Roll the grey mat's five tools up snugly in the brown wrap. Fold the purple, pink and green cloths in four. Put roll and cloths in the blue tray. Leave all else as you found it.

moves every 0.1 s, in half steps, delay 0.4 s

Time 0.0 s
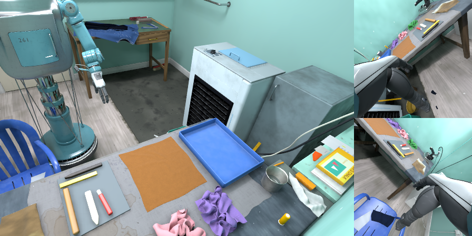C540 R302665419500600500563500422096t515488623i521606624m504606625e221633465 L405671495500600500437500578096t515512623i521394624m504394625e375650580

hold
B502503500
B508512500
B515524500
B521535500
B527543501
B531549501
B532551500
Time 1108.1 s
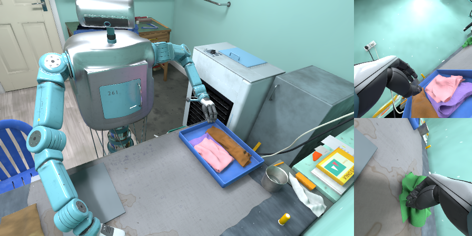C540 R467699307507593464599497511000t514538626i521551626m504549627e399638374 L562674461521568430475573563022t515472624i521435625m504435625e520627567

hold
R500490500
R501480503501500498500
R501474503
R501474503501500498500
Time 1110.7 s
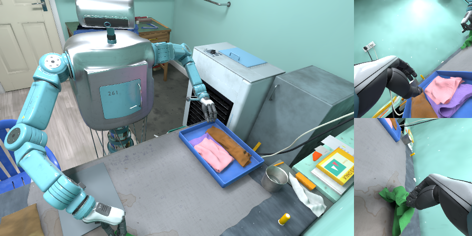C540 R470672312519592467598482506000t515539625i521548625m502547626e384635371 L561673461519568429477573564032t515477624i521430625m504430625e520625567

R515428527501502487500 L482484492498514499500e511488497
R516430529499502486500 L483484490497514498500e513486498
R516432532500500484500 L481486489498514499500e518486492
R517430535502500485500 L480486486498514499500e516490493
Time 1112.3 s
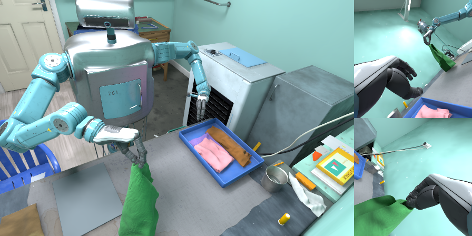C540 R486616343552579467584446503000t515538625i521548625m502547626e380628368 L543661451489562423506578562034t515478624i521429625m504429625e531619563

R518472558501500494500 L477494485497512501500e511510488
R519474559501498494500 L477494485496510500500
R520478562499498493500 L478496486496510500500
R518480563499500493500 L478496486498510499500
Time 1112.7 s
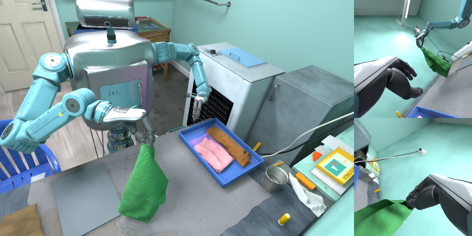C540 R491608355558575467580440502000t515538625i521548625m502547626e385628368 L537659448482561423513579559034t515478624i521429625m504429625e532622561

R516482562501500494500 L478496486498508499500
R515486554500500496500 L480498486497506501500
R513490546 L484498488497506501500
R508494527501500498500 L490500494
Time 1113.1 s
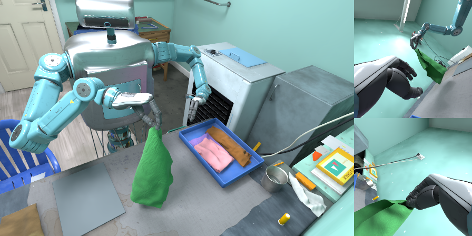C540 R495602368562572468576436503000t515538625i521548625m502547626e392629368 L532658444476559423517581556034t515478624i521429625m504429625e535624558

R501498510
hold
hold
hold
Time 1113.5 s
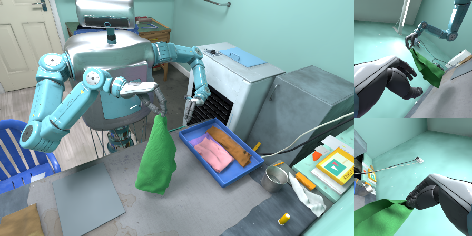C540 R498599378563570468575434502000t515538625i521548625m502547626e399629369 L528657442472558423520582554034t515478624i521429625m504429625e537625556

R500496500e497494501 L500494500e500496500
R499482502498500499500e499484506 L500480500498500499500e500486500
R499462502e501470510 L500464500e499472502
R499450502e503458511 L499452502e498462503
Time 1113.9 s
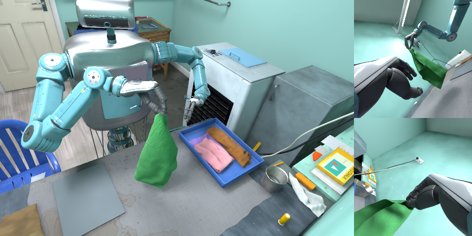C540 R498599379564570468574433502000t515538625i521548625m502547626e400629370 L528658442472558423520582554034t515478624i521429625m504429625e538625556

R500448500e503454511 L499448502e500456504
R500454500e500460512 L500454500e501458503
R500460500e499462511 L500458500e502460501
R501464498e499466511 L500464500e503464499
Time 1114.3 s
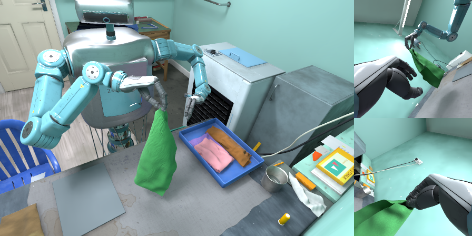C540 R498593379564569467574433503000t515538625i521548625m502547626e400626370 L528652442472557423520582553034t515478624i521429625m504429625e537622556

R501476498e495474513 L501474498e502470497
R501492498e496488511 L501490498502500501500e500484496
hold
R501502498
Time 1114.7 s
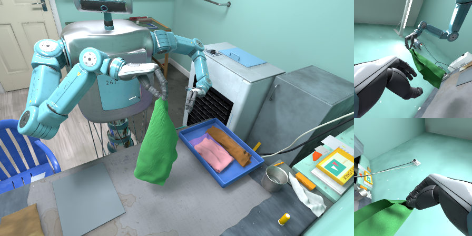C540 R498585379564570467574433503000t515538625i521548625m502547626e400617373 L528643442472557423520582554034t515478624i521429625m504429625e537613557

hold
hold
hold
hold
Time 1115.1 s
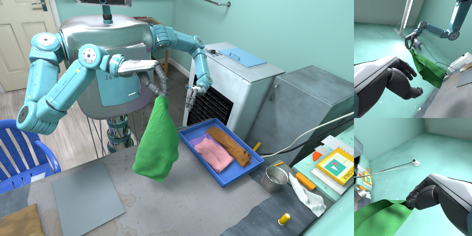C540 R498582379564570467574433503000t515538625i521548625m502547626e399614375 L528640442472558423520582554034t515478624i521429625m504429625e538609556

hold
hold
hold
hold
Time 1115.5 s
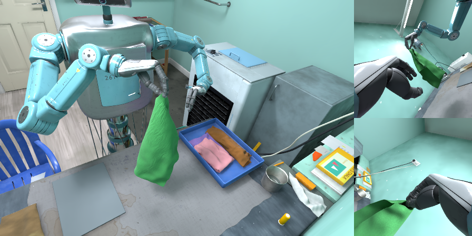C540 R498582379564570467574433503000t515538625i521548625m502547626e399613375 L528640442472558423520582554034t515478624i521429625m504429625e538609556

hold
hold
hold
hold
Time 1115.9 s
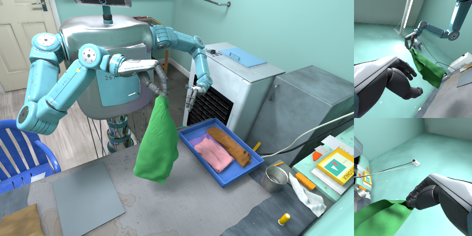C540 R498582379564570467574433503000t515538625i521548625m502547626e399613375 L528640442472558423520582554034t515478624i521429625m504429625e538609556

hold
hold
hold
hold
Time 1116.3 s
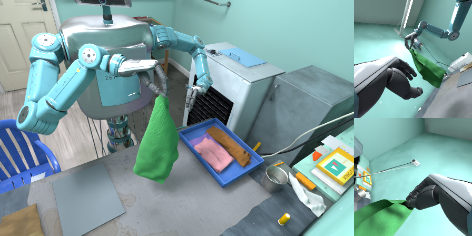C540 R498582379564570467574433503000t515538625i521548625m502547626e399613375 L528640442472558423520582554034t515478624i521429625m504429625e538609556

hold
hold
hold
hold
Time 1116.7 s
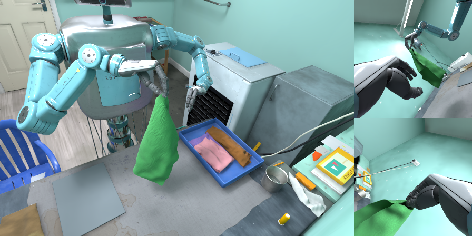C540 R498582379564570467574433503000t515538625i521548625m502547626e399613375 L528640442472558423520582554034t515478624i521429625m504429625e538609556

hold
hold
hold
Li500499500m500499500
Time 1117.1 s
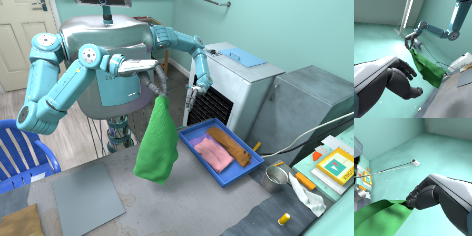C540 R498582379564570467574433503000t515538625i521548625m502547626e399613375 L528640442472558423520582554034t515478624i521429625m504429625e538609556

R500496500502496501500 L502500497501502507500t500501500
R500490500502492501500 L503502495503502515500
R499484497500490500500 L503504490503502523500
R499482497500488500500 L502504488504502530500
R499480497500486500500 L502504485505502535500
R501480498500484500500 L500504484505504535500
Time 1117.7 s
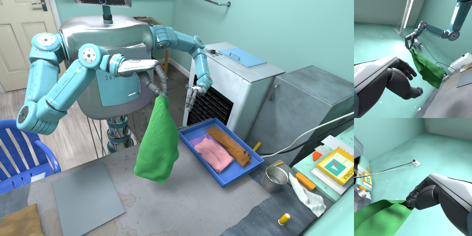C540 R498582379564570468574433503000t515538625i521548625m502547626e399613374 L528640441471557423518582554035t515478624i521428625m504428625e538609556

R498482499500484500500 L499504481506504533500
R498482499500486500500 L497504480506504533500
R499482497500488500500 L496506479505502535500
R501480498501488498500 L496506479505502535500
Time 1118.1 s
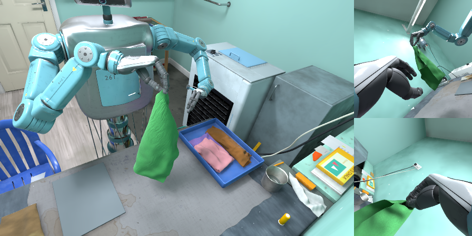C540 R498579379566570473574433508000t515538625i521548625m502547626e398610373 L528641440460553425505583556036t515478624i521428625m504428625e540610552

R501482498501488498500 L494506478505502535500
R500486500500488500500 L494506478505504535500
R500486500500488500500 L492506477505504535500
R498484499500488500500 L491504475506502533500
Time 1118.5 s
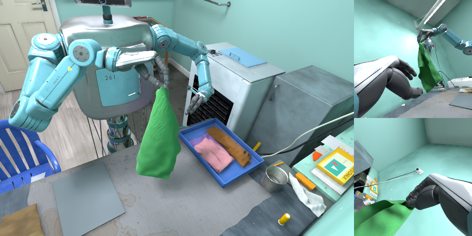C540 R498574379569570481573434517000t514538625i521547625m502547626e398607372 L527641435444543429483578560036t515478624i521428625m504428625e542615547

R498486499500490500500 L490504474506502533500
R498488499500490500500 L490506474506502533500
R500488500500492500500 L490506474505502535500
R501488498500492500500 L490506474504502534500
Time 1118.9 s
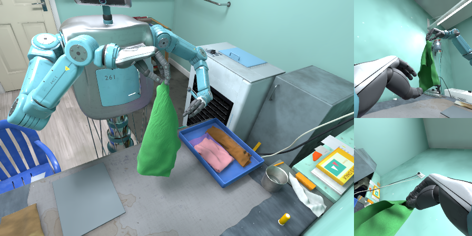C540 R498571379570570487571433523000t514538625i521547625m502547626e398604371 L525642431432529432466569564036t515478624i521428625m504428625e542621542

R501490498500492500500 L487504474504504534500
R500492500500494500500 L488504473506504533500
R500494500500494500500 L486506472506502533500
R500494500 L486506472505502535500
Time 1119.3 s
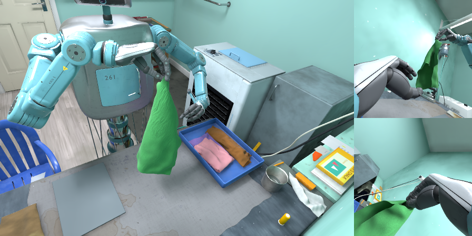C540 R498568379571570492569433528000t514538625i521547625m502547626e399602371 L522642425426514435451555568036t515478624i521428625m504428625e540627538

R500492500501496498500 L484506471505502535500
R500492500501496498500 L483504470506504533500
R501494498500496500500 L479504468506504533500
R501496498500496500500 L478506465506502533500
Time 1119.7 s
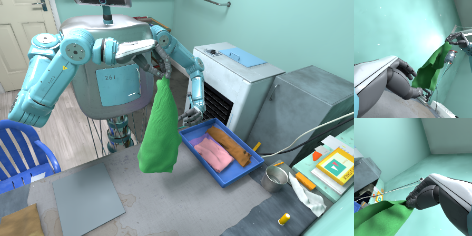C540 R498566379571570496568433532000t514538625i521547625m502547626e400601371 L519643419423498437441539571036t515478624i521428625m504428625e538632532

R500496500500496500500 L475504463505502535500
R498496499500496500500 L473504462505502535500
R498496499500496500500 L471504461505504535500
R500496500500496500500 L471504458506504533500
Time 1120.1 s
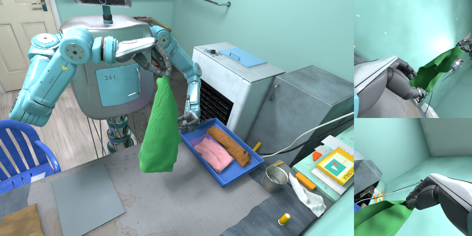C540 R498565379572570498566433533000t514538625i521547625m502547626e401600371 L516643413424480438435519574036t515478624i521428625m504428625e535638527

R500496500 L469504457506502533500
R500496500500498500500 L467504456506502533500
L466504458505502532500
L470504460506502531500
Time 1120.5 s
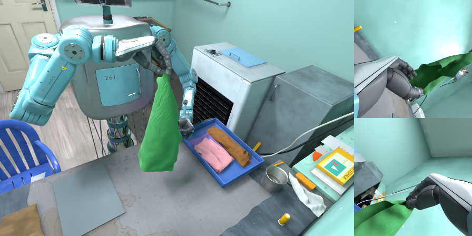C540 R498564379572570500565433536000t514538625i521547625m502547626e402600371 L510643405430464439434500576036t515478624i521428625m504428625e530644520

L475504467504502525500
R500498500 L481502476504502518500
L489500487503502511500
hold
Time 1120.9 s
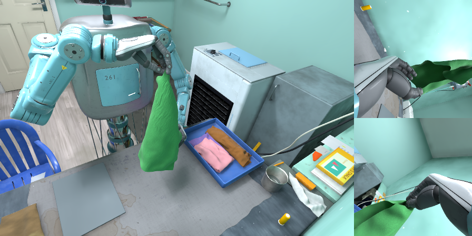C540 R498563379571570501565433536000t514538625i521547625m502547626e402599371 L504644396439450439439481577036t515478624i521428625m504428625e523650512

L500500500500500500500
hold
L498500499t500498500i500503500m500503500
L492494491497500496500i500502500m500501500
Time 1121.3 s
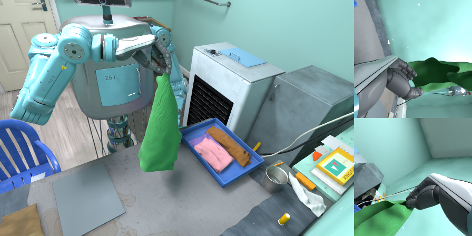C540 R498563379571570501565433536000t514538625i521547625m502547626e402599371 L500644390446443438443470577036t515478624i521428625m504428625e518653508

L484490480494500494500t501490498i500507498m500503499
L479488472492500493500t500500501i500501500m501500500
L476488473492500493500t500493499i500505499m500503499
L478488474492500493500t499502501i500499501m500501501
L478488474494500494500t500495499i500502500m500502500
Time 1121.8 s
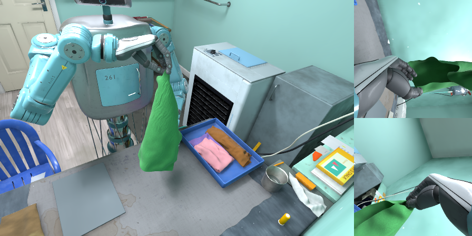C540 R498563379571570501565433537000t514538625i521547625m502547626e402599371 L499644389445443438443471577033t515477624i521430625m504429625e517653507

R500500500500498500500 L478488474494500494500t500503501i500498501m500500501
L479490477494500494500
L487492486
hold
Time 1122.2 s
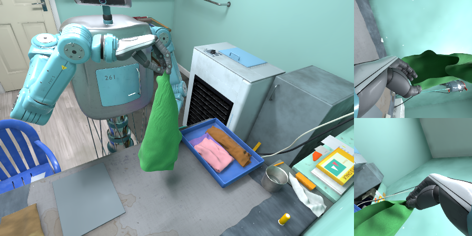C540 R498563379571570501565433536000t514538625i521547625m502547626e402599371 L494641384443442442442478579024t515472624i521434625m504431625e515654500

hold
hold
Lt500496500i500504500m500504500
Lt500494500i500506500m500506500
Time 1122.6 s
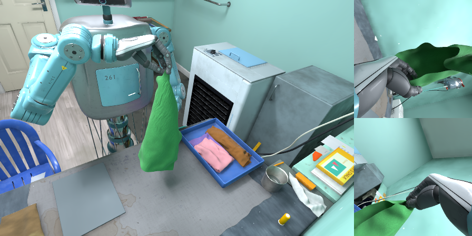C540 R498563379571570502564433537000t514538625i521547625m502547626e403599371 L490639379441442444441483579027t515474625i521432626m504431626e513654495

Lt500494500i500506500m500506500
Lt500495500i500506500m500506500
Lt500495500i500506500m500506500
Lt500495500i500506500m500506500
Lt500495500i500507500m500506500
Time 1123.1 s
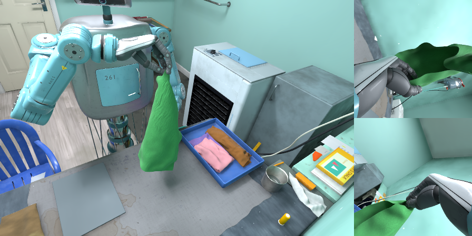C540 R498563379571570502564433537000t514538625i521547625m502547626e403599371 L490639379441442444441483579021t515471625i521435626m504435626e513654495

Lt500495499i500507499m500506499
Lt500495500i500507499m500506499
Lt500495500i500506499m500506500
Lt500495500m500505500
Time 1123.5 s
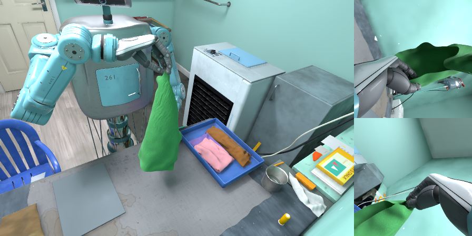C540 R498563379571570502564433537000t514538625i521547625m502547626e403599371 L490639379441442444441483579008t515465625i521443626m504442626e513654495

Lt500492499i499505498m500504500
Lt500491498i499506498m500502499
Lt502481493i498512495m501505497
Lt503473488i498517492m501508495
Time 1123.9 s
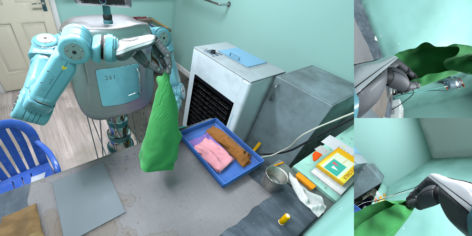C540 R498563379571570502564433537000t514538625i521547625m502547626e403599371 L490639379441442444441483579000t515462625i522448626m504449625e513654495

Lt504471487i497519491m501509495
Lt504472488
hold
Li497517492
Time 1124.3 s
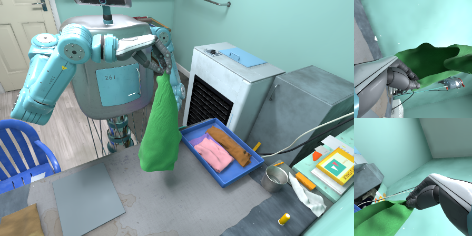C540 R498563379571570502564433537000t514538625i521547625m502547626e403599371 L490639379441442444441483579000t514461626i522450626m504452626e513654495

hold
hold
hold
hold
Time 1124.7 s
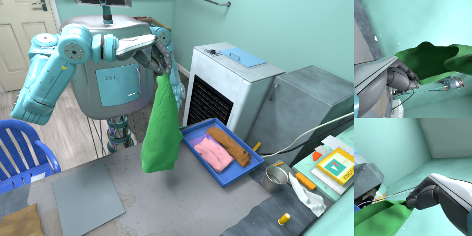C540 R498563379571570502564433537000t514538625i521547625m502547626e403599371 L490639379441442444441483579000t514460625i522452625m506452626e513654495

hold
hold
hold
hold
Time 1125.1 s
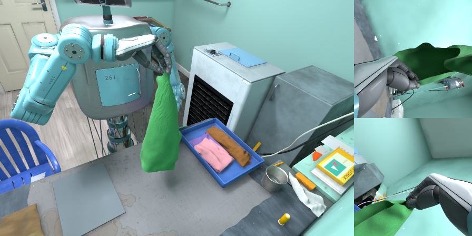C540 R498563379571570502564433537000t514538625i521547625m502547626e403599371 L490639379441442444441483579000t514461625i522452625m506452626e513654495

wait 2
R497500498500502500500 L507500504499500493500
R494500494 L516498509500498484500
R489502491503504499500 L523494513500498475500
R487502490504506497500 L528492516501498470500
R484502488504506497500 L531490518501498466500
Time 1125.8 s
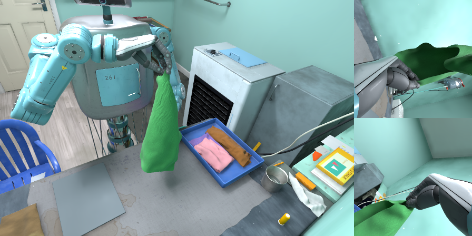C540 R498563379571570502564433537000t514538625i521547625m502547626e403599371 L490639379441442444441483579000t514461625i522452625m506452626e513654495

R484504488504504500500 L531488518501498466500
R484506488504506500500 L530486517501496466500
R484506488504506497500 L528484516501496466500
R482506487504506497500 L528482516501498466500
